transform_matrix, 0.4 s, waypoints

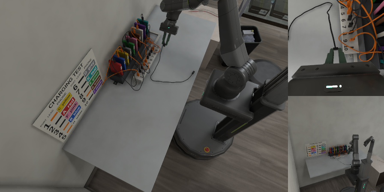R 529 -137 81, -1 48 -88, 100 2 0, 15. Base. Camera 276 705 991, 20 -41 -89, -90 -44 0
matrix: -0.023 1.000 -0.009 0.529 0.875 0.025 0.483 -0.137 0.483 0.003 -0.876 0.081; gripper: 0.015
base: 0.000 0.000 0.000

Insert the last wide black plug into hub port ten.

matrix: -0.019 1.000 -0.009 0.558 0.867 0.020 0.498 -0.135 0.498 0.002 -0.867 0.072; gripper: 0.000
